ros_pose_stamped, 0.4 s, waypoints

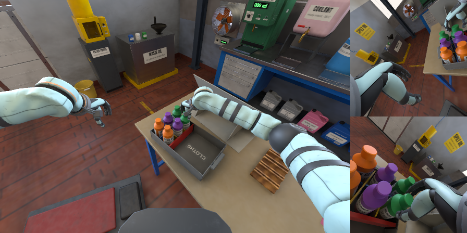R 579 -55 994, 1 0 -100, 89 46 1, 47, tips 12 10 105, 18 69 105, 3 69 105. L 422 261 1133, 0 0 -100, -100 0 0, 46, tips 12 -10 104, 17 -69 105, 3 -68 106. Base. Head 0 45. Camera 88 1 1498, 69 0 -73, 0 -100 0
right_pose: {position: {x: 0.5791, y: -0.0545, z: 0.9941}, orientation: {x: 0.522, y: 0.853, z: 0.003, w: 0.004}}
right_gripper: {position: 0.0465}
right_thumb: {thumb_x: 0.0123, thumb_y: 0.0099, thumb_z: 0.1047}
right_index: {index_x: 0.0177, index_y: 0.0686, index_z: 0.1052}
right_middle: {middle_x: 0.0031, middle_y: 0.0693, middle_z: 0.1051}
left_pose: {position: {x: 0.4224, y: 0.2606, z: 1.1328}, orientation: {x: 0.706, y: -0.708, z: 0.002, w: 0.000}}
left_gripper: {position: 0.0460}
left_thumb: {thumb_x: 0.0124, thumb_y: -0.0102, thumb_z: 0.1044}
left_index: {index_x: 0.0172, index_y: -0.0692, index_z: 0.1051}
left_middle: {middle_x: 0.0031, middle_y: -0.0684, middle_z: 0.1056}
base: {forward: 0.0000, left: 0.0000, turn_left: 0.000}
head: {pan: 0.001, tilt: 0.785}

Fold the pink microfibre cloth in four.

right_pose: {position: {x: 0.5789, y: -0.0557, z: 0.9987}, orientation: {x: 0.522, y: 0.853, z: 0.003, w: 0.004}}
right_gripper: {position: 0.0466}
right_thumb: {thumb_x: 0.0125, thumb_y: 0.0100, thumb_z: 0.1046}
right_index: {index_x: 0.0178, index_y: 0.0694, index_z: 0.1053}
right_middle: {middle_x: 0.0031, middle_y: 0.0698, middle_z: 0.1051}
left_pose: {position: {x: 0.4223, y: 0.2607, z: 1.1329}, orientation: {x: 0.706, y: -0.708, z: 0.002, w: 0.000}}
left_gripper: {position: 0.0462}
left_thumb: {thumb_x: 0.0122, thumb_y: -0.0102, thumb_z: 0.1044}
left_index: {index_x: 0.0172, index_y: -0.0691, index_z: 0.1051}
left_middle: {middle_x: 0.0032, middle_y: -0.0683, middle_z: 0.1056}
base: {forward: 0.0001, left: 0.0000, turn_left: 0.000}
